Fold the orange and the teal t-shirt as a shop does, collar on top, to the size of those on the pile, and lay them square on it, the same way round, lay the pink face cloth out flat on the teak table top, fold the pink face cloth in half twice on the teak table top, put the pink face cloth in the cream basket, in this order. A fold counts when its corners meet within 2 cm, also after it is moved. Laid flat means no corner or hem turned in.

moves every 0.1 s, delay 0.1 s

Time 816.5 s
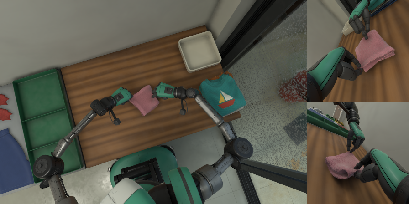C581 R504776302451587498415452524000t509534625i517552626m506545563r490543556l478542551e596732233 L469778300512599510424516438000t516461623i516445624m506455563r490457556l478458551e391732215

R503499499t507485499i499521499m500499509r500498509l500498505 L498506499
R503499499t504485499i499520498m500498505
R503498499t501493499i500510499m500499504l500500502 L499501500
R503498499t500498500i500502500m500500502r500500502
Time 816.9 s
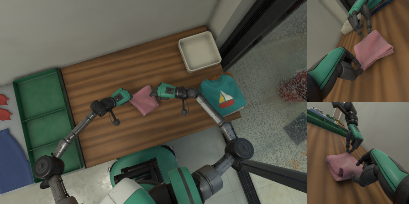C581 R505776302451587498415452524022t515521624i515573625m506544572r490540564l478539557e596732232 L468781299512599510423516438000t516461623i516445624m506455563r490457556l478458551e390733215

R503497499
R503496499l501500501
R503495499
R503493499
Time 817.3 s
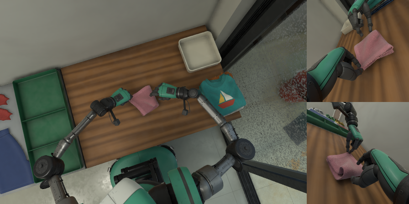C581 R506775302451587498415452524026t516519624i515575625m506544574r490540566l478540558e597730232 L468781299512599510423516438000t516461623i516445624m506455563r490457556l478458551e390733215

R503492498l500500501
R504490498
R504488499
R503487499
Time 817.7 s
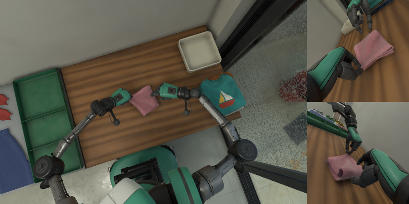C581 R508772301451587498415452524025t516519624i515575625m506544574r490540566l479539559e599728231 L468781299512599510423516438000t516461623i516445624m506455563r490457556l478458551e390733215

R502487499
R502490499
R501492500
R501496500
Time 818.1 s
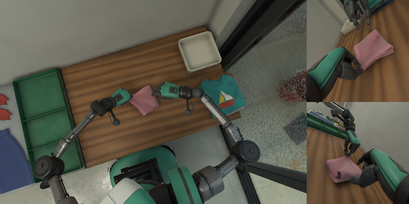C581 R509767301451587498415452524025t516519624i515575625m506544574r490540566l479539560e600725230 L468781299512599510423516438000t516461623i516445624m506455563r490457556l478458551e390733215

hold
hold
hold
R498501502501496499500e496503505
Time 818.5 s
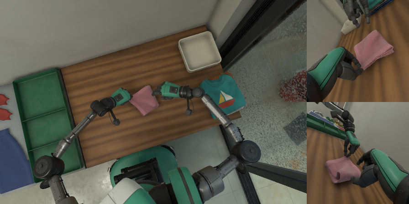C581 R509766301451587498415452524025t516519624i515575625m506544574r490540566l479539560e600725230 L468781299512599510423516438000t516461623i516445624m506455563r490457556l478458551e390733215

R496503504502493498500
R494505507503490497500
R494507507504489496500
R493507508505487496500
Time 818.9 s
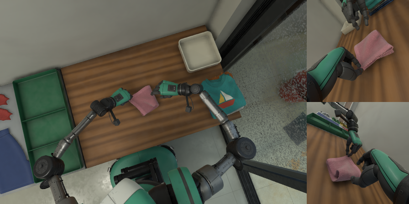C581 R508768303454588496412454514025t516519624i515575625m506544574r490540566l479539560e597728234 L468781299512599510424516438000t516461623i516445624m506455563r490457556l478458551e390733215

R493508508505485495500
R492509508505484495500
R492509507506483495500
R493510507506482495500
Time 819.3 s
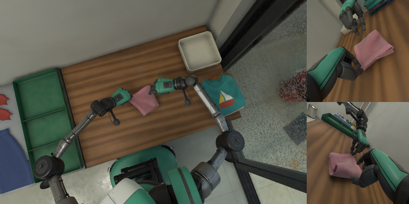C581 R505771306460592494409460492025t516519624i515575625m506544574r490540566l479540560e588735241 L468781299512599510423516438000t516461623i516445624m506455563r490457556l478458551e390733215

R493510507506482494500
R493511506506483494500
R494510505505485495500
R495511504502489496500
